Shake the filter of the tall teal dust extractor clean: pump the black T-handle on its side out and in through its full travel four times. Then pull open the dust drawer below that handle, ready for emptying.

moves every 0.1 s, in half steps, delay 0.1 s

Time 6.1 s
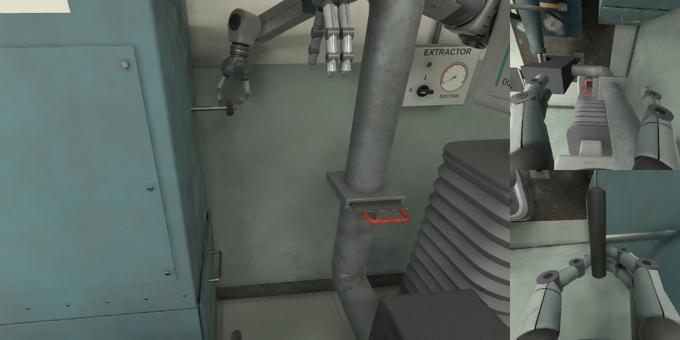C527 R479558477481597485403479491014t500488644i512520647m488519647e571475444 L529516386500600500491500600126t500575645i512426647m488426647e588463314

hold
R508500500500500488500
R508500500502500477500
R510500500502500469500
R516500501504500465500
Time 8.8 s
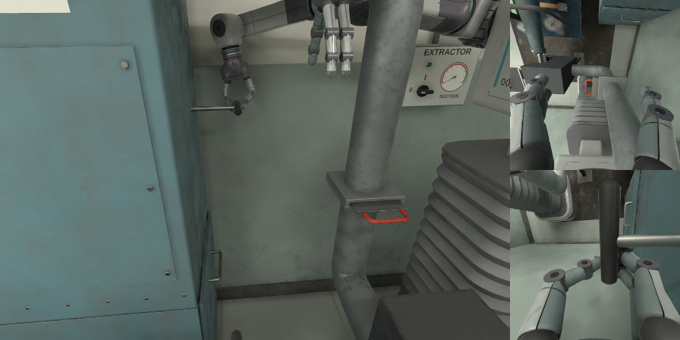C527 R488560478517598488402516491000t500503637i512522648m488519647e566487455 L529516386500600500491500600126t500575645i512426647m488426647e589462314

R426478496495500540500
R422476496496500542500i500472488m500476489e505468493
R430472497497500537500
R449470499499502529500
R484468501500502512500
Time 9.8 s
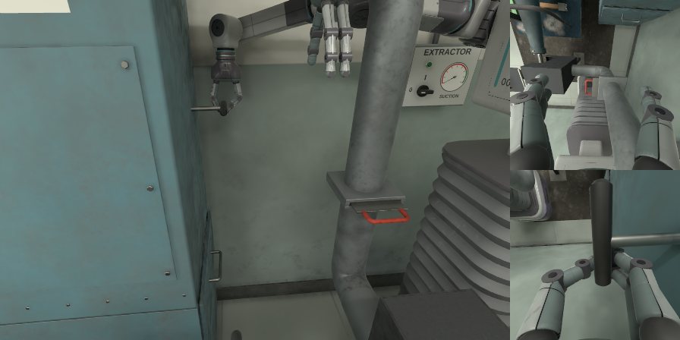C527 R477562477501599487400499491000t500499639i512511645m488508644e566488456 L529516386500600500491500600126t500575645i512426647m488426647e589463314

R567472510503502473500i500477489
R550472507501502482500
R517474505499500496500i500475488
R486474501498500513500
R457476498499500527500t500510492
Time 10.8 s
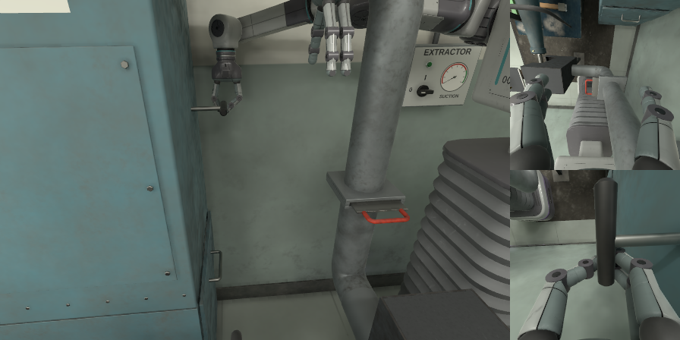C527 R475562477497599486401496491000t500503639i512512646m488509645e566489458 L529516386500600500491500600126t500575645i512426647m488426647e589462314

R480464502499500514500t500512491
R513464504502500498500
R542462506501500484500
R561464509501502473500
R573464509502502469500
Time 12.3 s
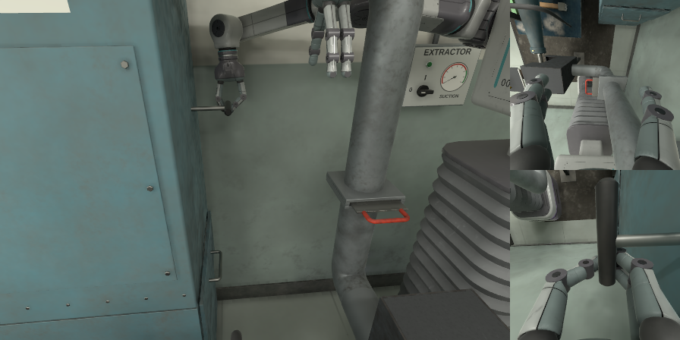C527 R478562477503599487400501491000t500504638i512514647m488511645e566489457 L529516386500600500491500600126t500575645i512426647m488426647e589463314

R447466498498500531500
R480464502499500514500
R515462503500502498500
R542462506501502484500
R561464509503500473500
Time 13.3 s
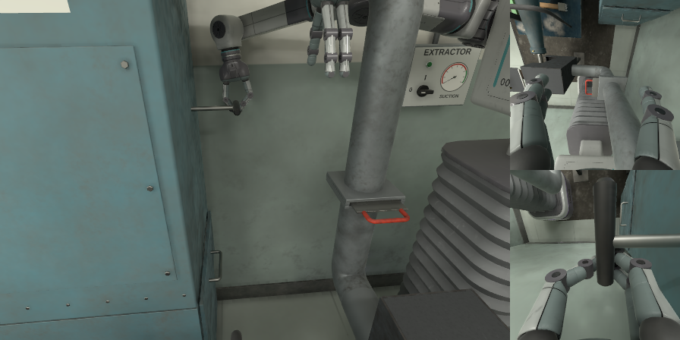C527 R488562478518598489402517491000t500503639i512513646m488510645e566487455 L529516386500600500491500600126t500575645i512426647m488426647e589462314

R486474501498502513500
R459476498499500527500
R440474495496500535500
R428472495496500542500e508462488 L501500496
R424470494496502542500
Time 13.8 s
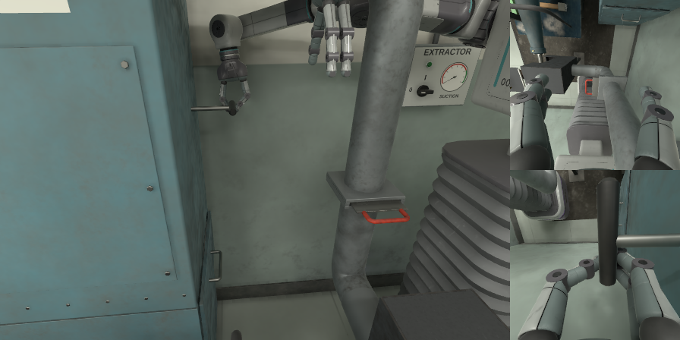C527 R482562478510599488401508491000t500505638i512515647m488512646e566489456 L529516386500600500491500600126t500575645i512426647m488426647e589462314

R432468497497502537500
R447466498498500531500
R465464498498500523500
R480462500 L504502497
hold
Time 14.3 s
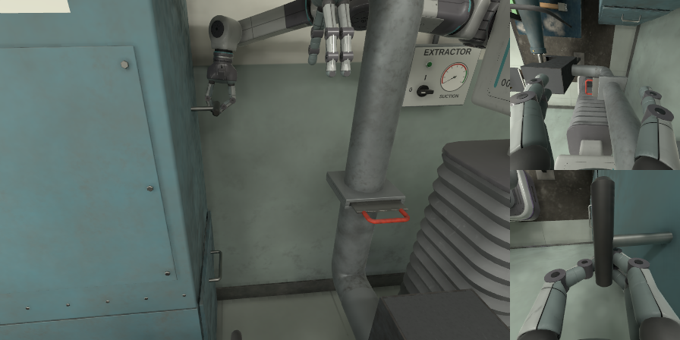C527 R470563477488598486401487491000t500502639i512508646m488506644e566490458 L529516386500600500491500600126t500575645i512426647m488426647e589463314

hold
R488462500t500510494i500486493m500488494
R490462502t500504498i500495498m500496498
Rt500499500i500501500m500501500
Ri500501500m500501500
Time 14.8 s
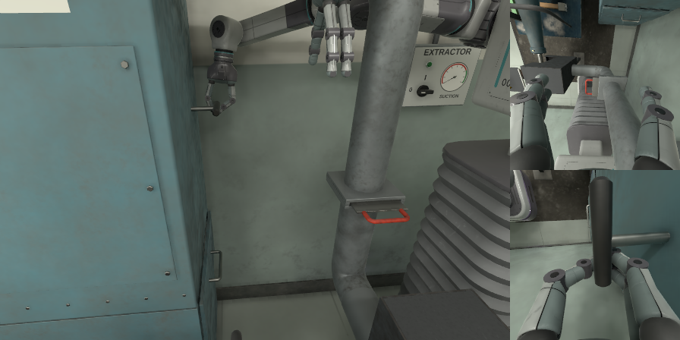C527 R469563477487598486401485491000t500501639i512508646m488506645e566489457 L529516386500600500491500600126t500575645i512426647m488426647e589463314

R492466500t500500498i500500498m500500499
R494472499t500502497i500498498m500499498
R494474499t500498498i500500497m500501498
R494474499t500488500i500506497m500508498 L497500496
R494474501t500479502i500511497m500513498
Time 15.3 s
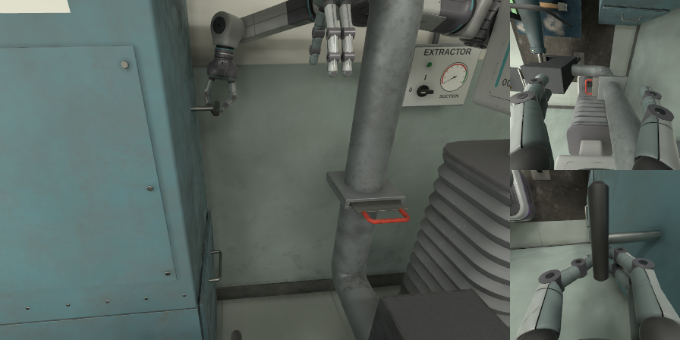C527 R469560477485598485402484491008t500492642i512518648m488516647e566488457 L530516386500600500491500600126t500575645i512426647m488426647e588463314

R494476501t500477502i500509497m500512498
R496482503t500487502i500508498m500510498
R494482501t500497501i500502500m500503500 L494504499
R493478503t500502501i500499501m500498501
R495478505502500500500
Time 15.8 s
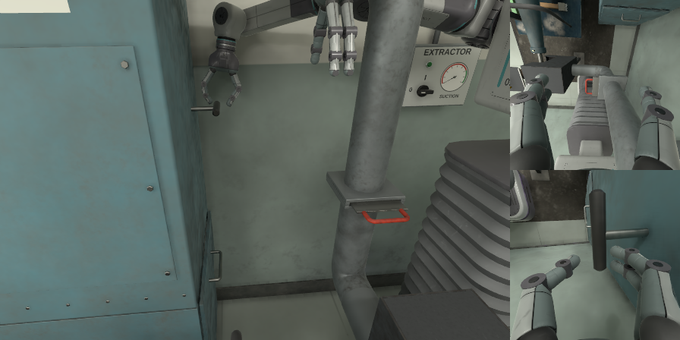C527 R470554478484598485402482491044t500470645i512530645m488531645e567485456 L530516386499600500491500600126t500575645i512426647m488426647e588463315

R495484515508500499500i500498501m500497501
R497490525516500499500
R497500537524500498500
R498506545528498499500
R501524557534494498500
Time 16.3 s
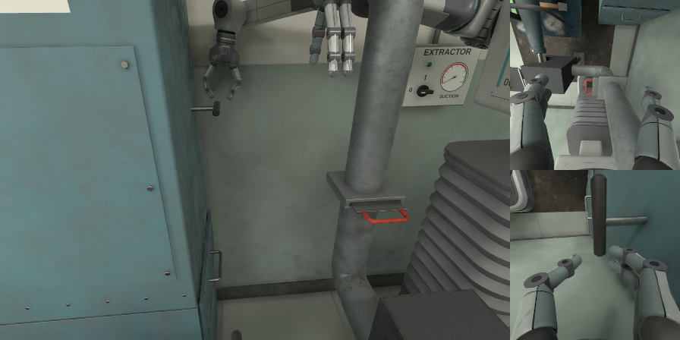C527 R471550483484599495402484490039t500472645i512527646m488527646e567483455 L530516386500600500491500600126t500575645i512426647m488426647e588463315

R504542562536492497500
R505568560534486496500e504510465
R506588556530482496500e502516467
R506604542524480498500e499524472
R506616531520478498500e501530471
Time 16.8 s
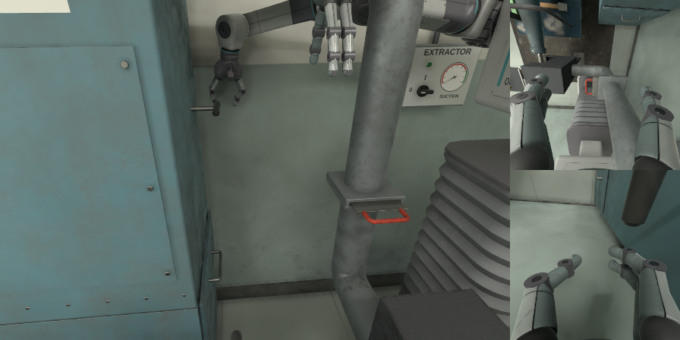C527 R474565500486596524404492474039t500472645i512527646m488527646e566492451 L530516386500600500491500600126t500575645i512426647m488426647e588463315

R500612520514478501500e502526477
R498614513511478502500
R499620506507478505500
R496616501505478507500
R495618495506478509500
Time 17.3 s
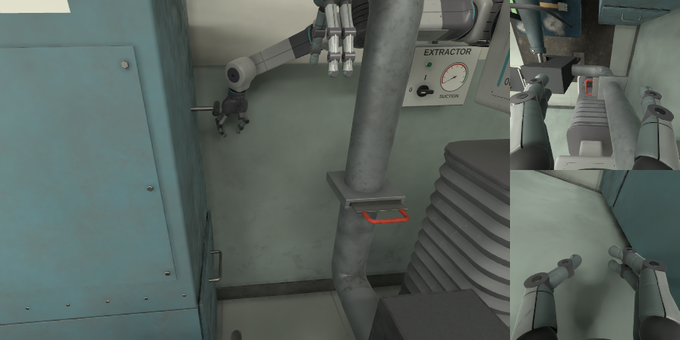C527 R475592505480593530410495457039t500472645i512527646m488527646e566502450 L530516386500600500491500600126t500575645i512426647m488426647e588463315

R492620489506478509500
R491616485507480513500
R489616484507480515500e508548499
R485614476508480519500e513560492
R487614474508482521500e519570490
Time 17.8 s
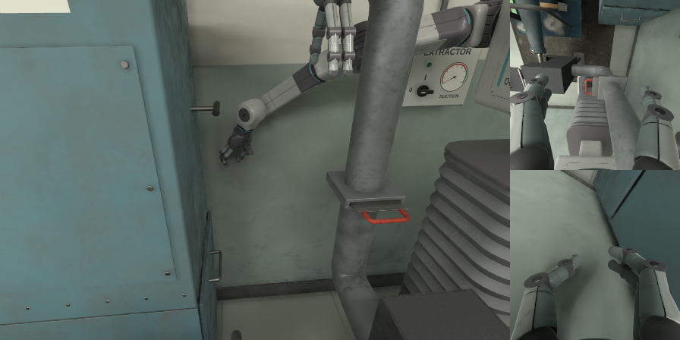C527 R475622502466589530420490440039t500472645i512527646m488527646e567519452 L530516386500600500491500600126t500575645i512426647m488426647e588463315

R489598472510484522500e523568483
R490580478510488521500e530570478
R488570478512490518500e546588475
R491570475514490520500e566614473
R495570462516490521500
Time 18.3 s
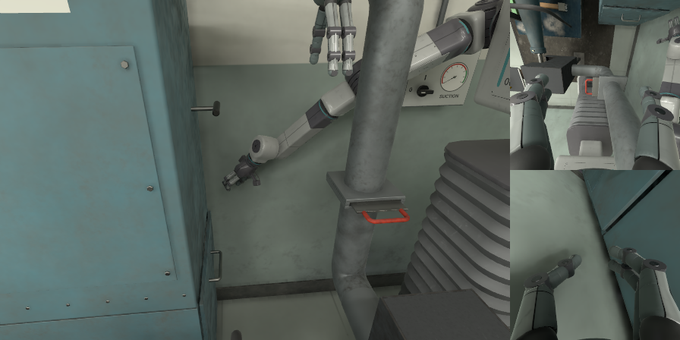C527 R476644497447579532431483429039t500472645i512527646m488527646e574539451 L530516386500600500491500600126t500575645i512426647m488426647e588463315

R504564458514490520500
R507550462513492516500
R504536469510494510500
R497520486
hold
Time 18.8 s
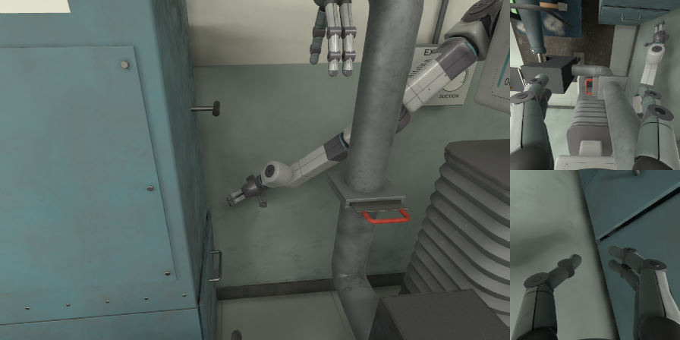C527 R479655489434566536439482422039t500472645i512527646m488527646e590561450 L530516386500600500491500600126t500575645i512426647m488426647e588463315

hold
hold
R490510502502500500500
R488508502508494499500
R486504503515486495500
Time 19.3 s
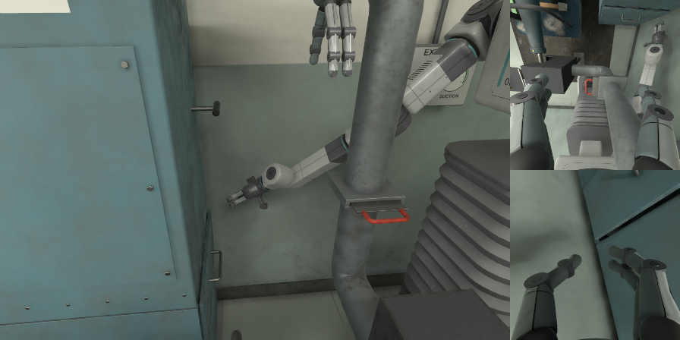C527 R478655489434565536440482422039t500472645i512527646m488527646e590562451 L530516385500600500491500600126t500575645i512426647m488426647e588463315

R481500506527478491500
R477494506541470488500
R473490509552460486500
R469488508562452482500
R467484508573446478500
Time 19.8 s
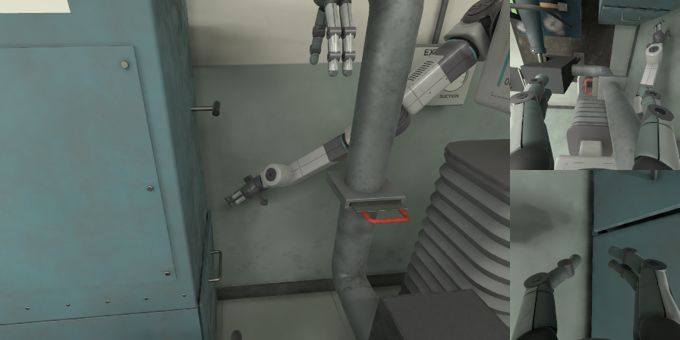C527 R475652490430560539459510409039t500472645i512527646m488527646e591562452 L530516386500600500491500600126t500575645i512426647m488426647e588463315

R464482505583440476500
R464484503593436474500
R464482501605432472500
R465482496611430473500
R466482492619426473500e518518509
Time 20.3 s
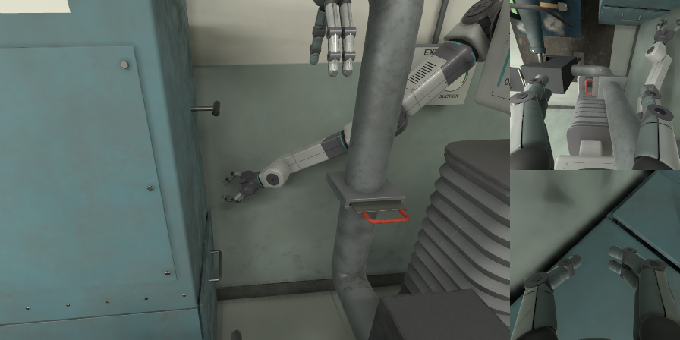C527 R469644491420546538515578439039t500472645i512527646m488527646e591563455 L530516386500600500491500600126t500575645i512426647m488426647e588463315

R468484482625424474500e520518510
R467484474630424476500e520518510
R473492464634424479500e521520514
R475496452637420482500
R483502442634420485500
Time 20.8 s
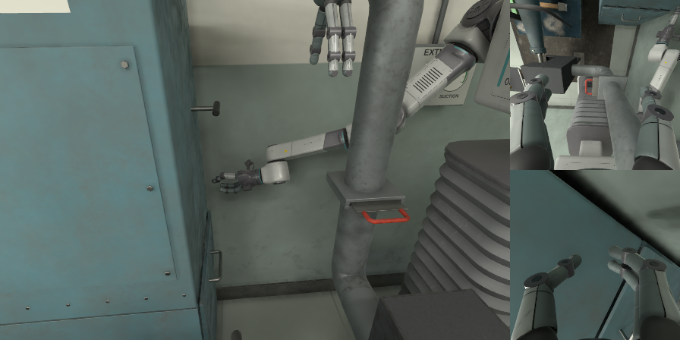C527 R464636486407530521537571560039t500472645i512527646m488527646e594566459 L530516386500600500491500600126t500575645i512426647m488426647e588463315

R489508433630420490500
R500518427625420495500
R508524425618422498500
R518530423610422500500e535526502
R525534428598428500500e536526499
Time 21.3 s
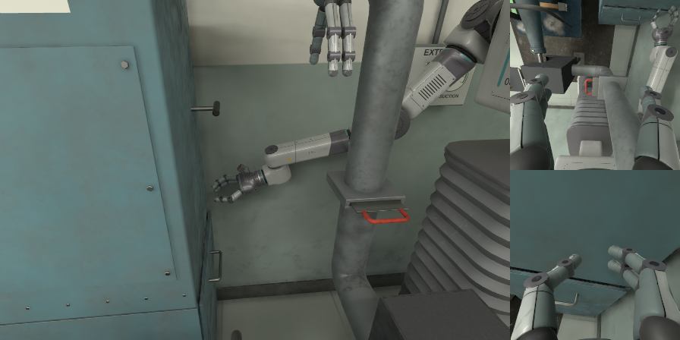C527 R464637469407534488476466591039t500472645i512527646m488527646e598570463 L530516386500600500491500600126t500575645i512426647m488426647e588463315

R527536438584436502500e537526501
R530538445574440502500e538526505
R527534458557450501500e534524506
R522530467545460502500e532520506 L496502499
R514524479531474502500
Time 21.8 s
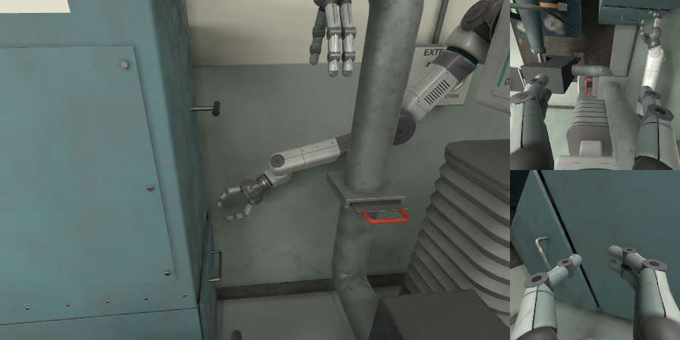C527 R473645453420550468443421520039t500472645i512527646m488527646e602573464 L530516385500600500491500600126t500575645i512426647m488426647e588463315

R506516487518484501500
hold
R496506499
hold
hold
hold
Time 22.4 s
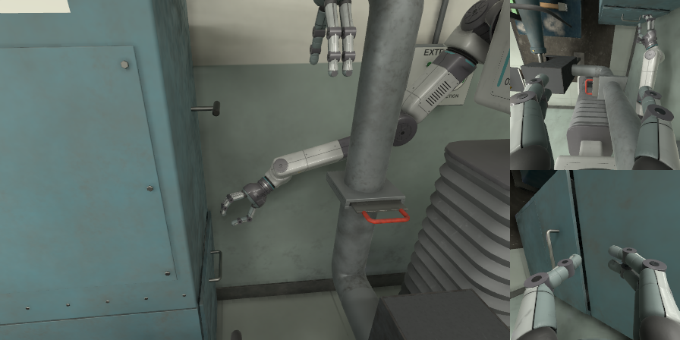C527 R476647450424555466442419500039t500472645i512527646m488527646e604573464 L530516385500600500491500600126t500575645i512426647m488426647e588463315

R496514499e521520504 L496508499e504502487
R496524499e522532508 L496520499e499522484
R496540499e524548510 L494536499e494542481
R496550499e524562510 L493544497e492552479
R495560497e522566510 L493554497500500498500e490560478
R496562499e519564513 L496558499e490560479
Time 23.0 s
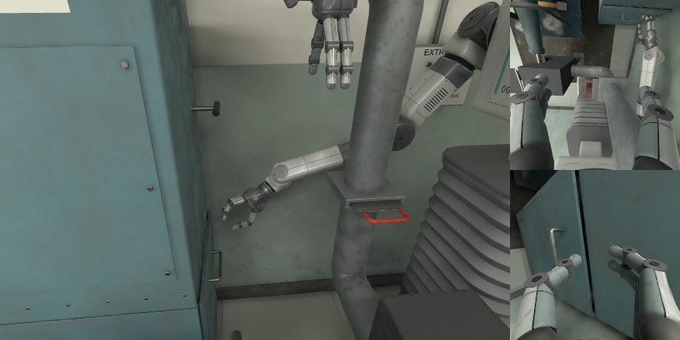C527 R476653450424555466442419500039t500472645i512527646m488527646e604579466 L529522385500600500491500600126t500575645i512426647m488426647e586472313

R496558499e521564512 L496554501e490554481
R496550501e524564510 L496544501e492546481
R498548498e524564510 L498542498e492546481
R496546499e524562510 L498542498e492544481
R496548499e522564508 L496546499e491546483
